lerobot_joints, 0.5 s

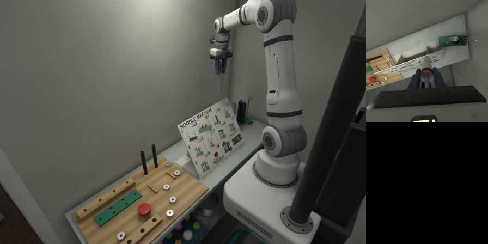R joints 29 17 90 0 73 -14, 514 -248 446, 0 0 -100, -25 -97 0, 29. Torso joints 597. Base. Camera -122 649 810, 62 -59 -53, -71 -71 -4
{"j1.pos": 28.7, "j2.pos": 16.8, "j3.pos": 89.7, "j4.pos": 0.0, "j5.pos": 73.4, "j6.pos": -14.3, "grip.pos": 27, "t1.pos": 596.8, "forward.pos": 0.0, "left.pos": 0.0, "turn_left.pos": 0.0}

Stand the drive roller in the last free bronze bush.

{"j1.pos": 41.4, "j2.pos": 27.5, "j3.pos": 78.2, "j4.pos": -0.2, "j5.pos": 74.0, "j6.pos": -27.0, "grip.pos": 0, "t1.pos": 596.8, "forward.pos": 0.0, "left.pos": 0.0, "turn_left.pos": 0.0}
